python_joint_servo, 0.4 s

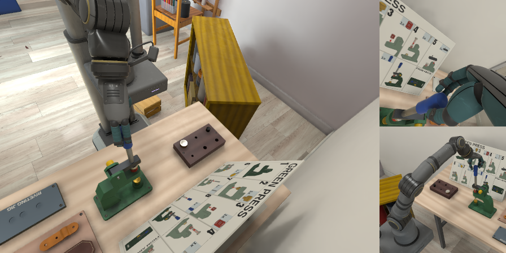R joints 78 25 81 82 135 -63 -146, 519 -166 323, -2 -1 -100, 87 -50 -1, 30, tips 12 18 105, 20 60 105, 5 61 105. Torso joints 468. Base. Camera 764 -235 672, -41 44 -80, 61 78 12
arm.servo_j([1.370, 0.437, 1.408, 1.431, 2.356, -1.092, -2.555])
arm.gripper.move(0.030)
arm.move_thumb(0.012, 0.018, 0.105)
arm.move_index(0.020, 0.060, 0.105)
arm.move_middle(0.005, 0.061, 0.105)
torso.move(0.468)
base.move(0.000, 0.000, 0.000)

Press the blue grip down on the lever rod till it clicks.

arm.servo_j([1.326, 0.451, 1.410, 1.318, 2.364, -1.178, -2.592])
arm.gripper.move(0.032)
arm.move_thumb(0.013, 0.017, 0.105)
arm.move_index(0.020, 0.061, 0.105)
